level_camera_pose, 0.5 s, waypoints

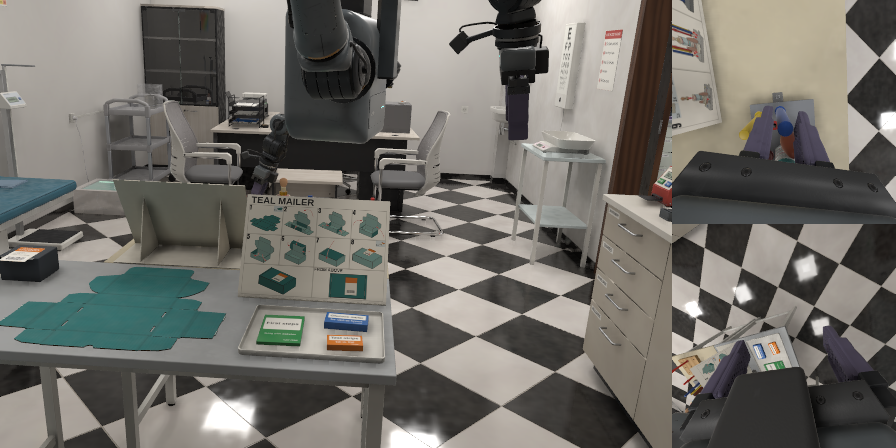R 296 99 956, 16 97 16, -21 19 -96, 94. L -272 521 2077, -33 94 11, 31 0 95, 28. Base. Camera 681, 1 28 96, 100 -4 0
R574525489516597516479519404094 L432630769467594511531500595028 B500500500

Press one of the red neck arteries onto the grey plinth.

L435621768467594511532500595028
